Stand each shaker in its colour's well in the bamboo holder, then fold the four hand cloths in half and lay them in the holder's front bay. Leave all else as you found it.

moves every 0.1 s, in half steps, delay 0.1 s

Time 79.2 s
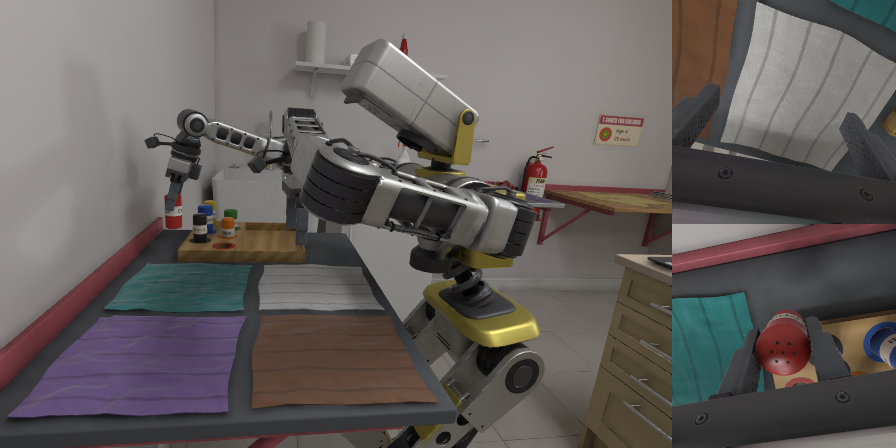C514 R400557489474596494478500598039e469524535 L483555442500600500472500596110e504518375

R573500500
R575502513
R571506523
R563510527
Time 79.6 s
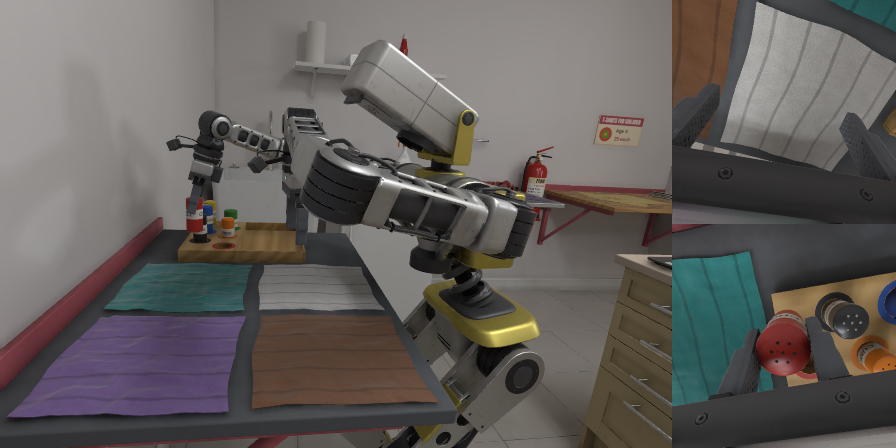C514 R415557488474596494478500598039e473524545 L483555442500600500472500596110e504518375

R552514528
R540518526
R527522520
R516526515
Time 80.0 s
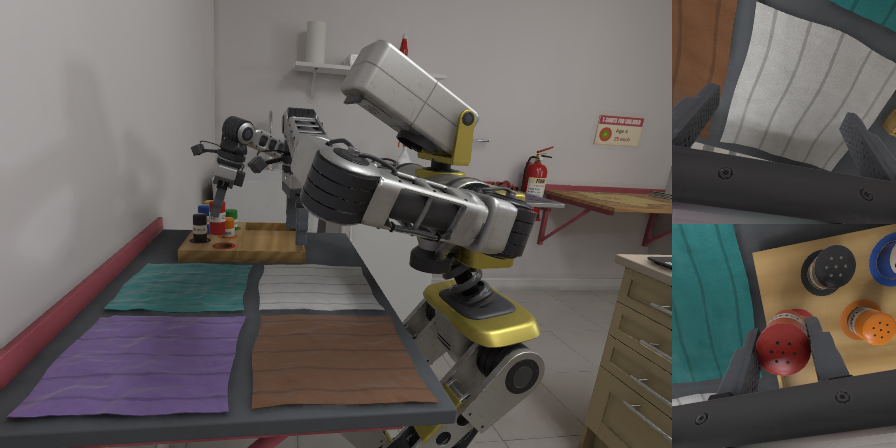C514 R427560494474596494478500598039e480528556 L483555442500600500472500596110e504518375

R508526509
R503524503
R501518502
R500512500
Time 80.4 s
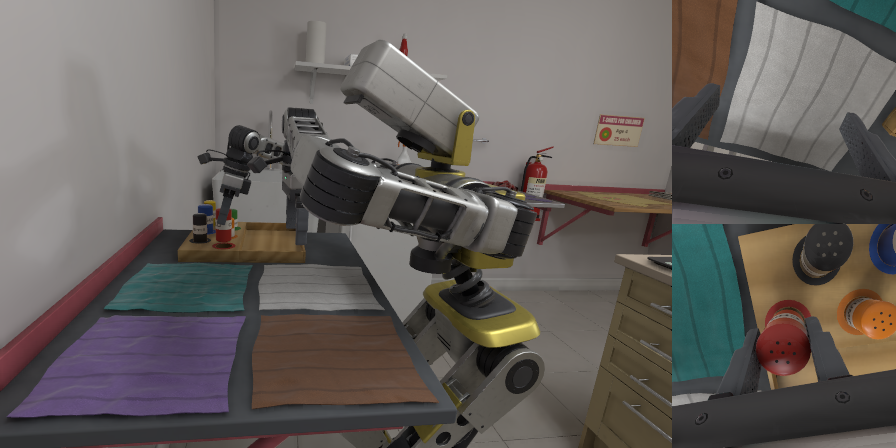C514 R429566496475597494478500598039e481530558 L483555442500600500472500596110e504518375

R500504500
hold
hold
R500500500
R500502500
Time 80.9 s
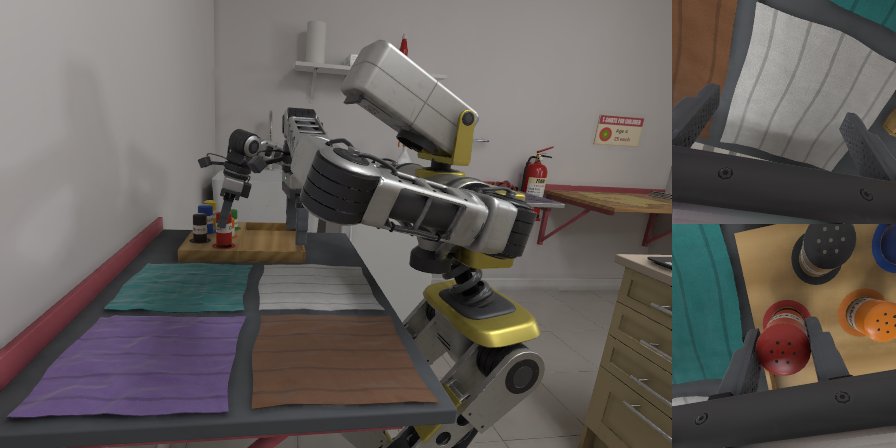C514 R429567496475597494478500598039e481530558 L483555442500600500472500596110e504518375

R500506500
R500510500e503494503
R500514500e500496500
R500514500
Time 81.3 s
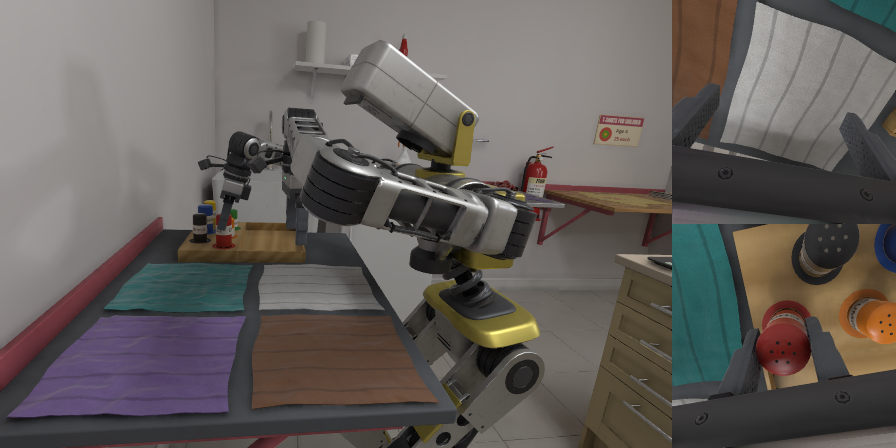C514 R429569496475597494478500598039e481530559 L483555442500600500472500596110e504518375

R502516501
R500516500
R500514500
R500512500
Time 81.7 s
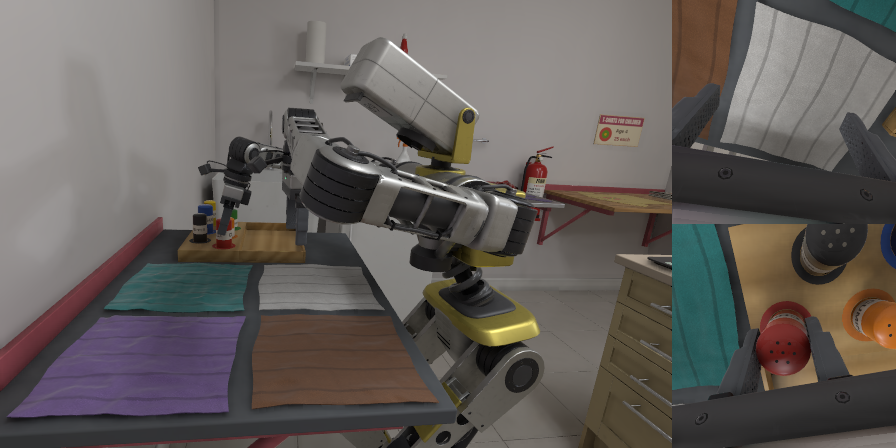C514 R429572496475597494478500598039e482531559 L483555442500600500472500596110e504517375

R502512501
R500512500
R500508500
R500504500
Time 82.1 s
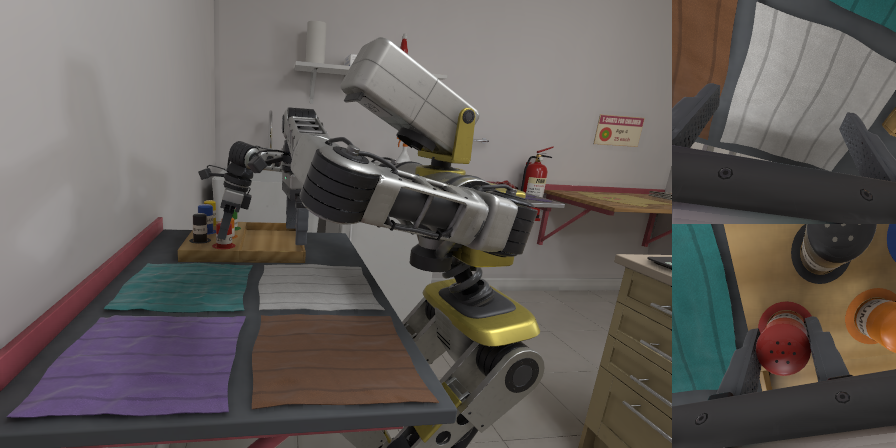C514 R429575496475597494478500598039e482532559 L483555442500600500472500596110e504517374

hold
hold
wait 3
R500500500500500500519
hold
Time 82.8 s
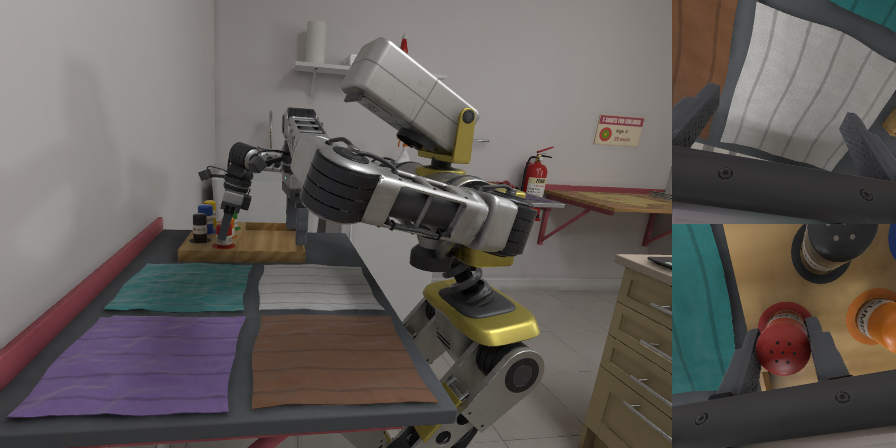C514 R429575496475597494478500598044e482532559 L483555442500600500472500596110e504517374

hold
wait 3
R500498500
R500496500
R500484500
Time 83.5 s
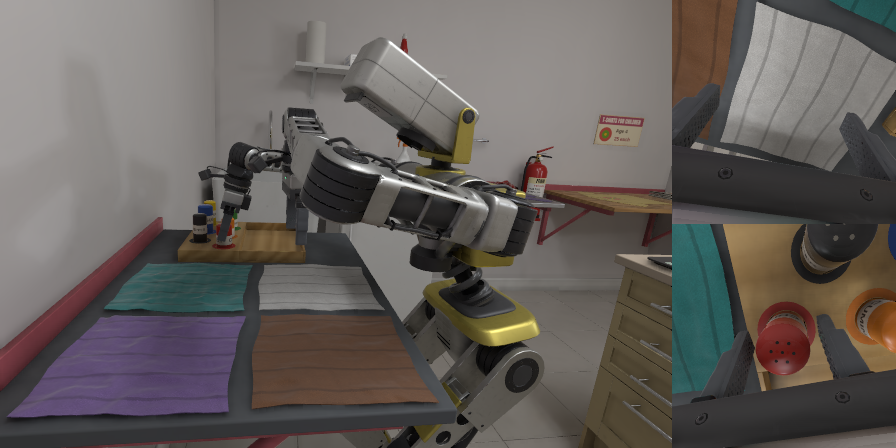C514 R429575496475597494478500598058e482532559 L483555442500600500472500596110e504517374

R500468500
R500454500
R500448500
R500452500
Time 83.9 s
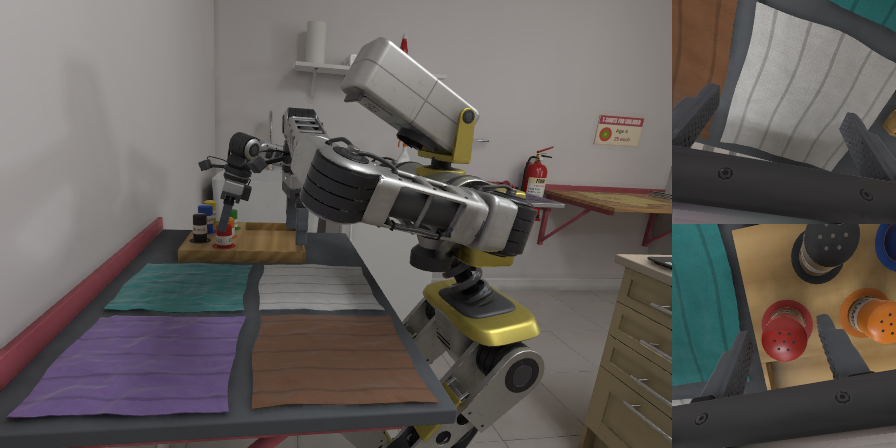C514 R429567496475597494478500598058e482530559 L483555442500600500472500596110e504517375

R501462498
R501476498
hold
hold
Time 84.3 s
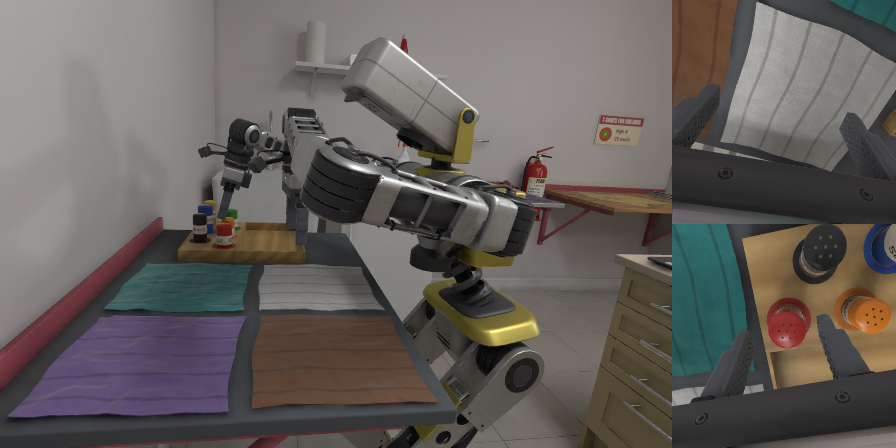C514 R429560496475597494478500598058e481527557 L483555442500600500472500596110e504517375

hold
R506500500501496498500 L502502499500496500500
R515500498501492498497 L502504499500492500493e505490497
R526498495501484496500e508496509 L505506497500484500500e510478495
R537496494501476496500 L507508496500476500494e516468488
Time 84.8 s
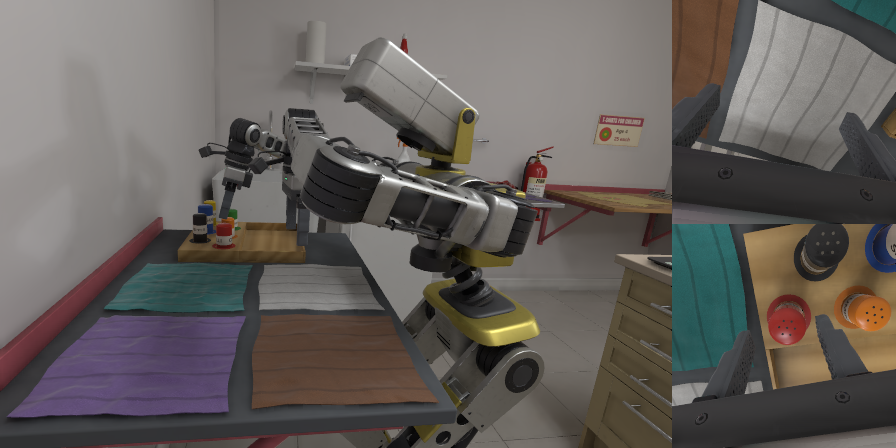C514 R432560495476597493474500597055e481527558 L484556441500600500468500595103e505515374

R548496491504470495500 L512510493500472500500
R555498491504468493497 L512512493500468500493
R555500489504466493500 L510512493500466500500
R555502489504466493500 L512512493500466500494
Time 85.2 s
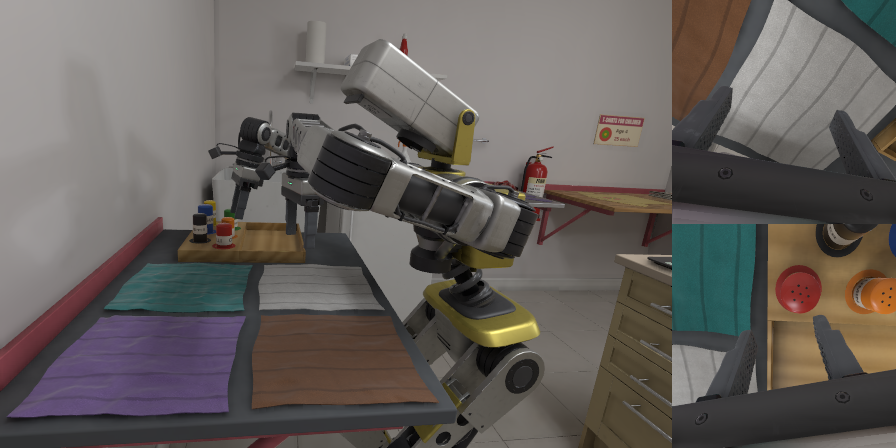C514 R441560494481598491456499590052e483527560 L486558440500600500451500587090e506513372

R553504488504464493500 L512512493500466500500
R551506490504464495500 L512512493500466500495
R551508490505466497500 L512512495500466500500
R549510489505466497497 L512512495500468500494
